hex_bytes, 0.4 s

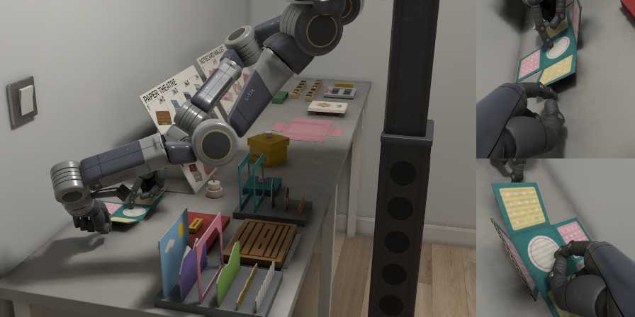R -219 670 1505, 5 100 0, -97 5 -24, 0, tips 33 78 94, 29 110 121, 6 40 64, -10 37 59, -22 37 55. L -323 675 1284, 0 100 6, 0 6 -100, 0, tips 33 -78 95, 29 -110 121, 5 -40 64, -10 -37 58, -22 -38 54. Base. Camera 683, 0 35 94, 100 0 0

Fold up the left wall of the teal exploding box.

800800800800800800FFF80080080080080080080080080080080080080080080084971B70B83F7FB7FFFFF800800800800800800800800800800800800800800800800800800
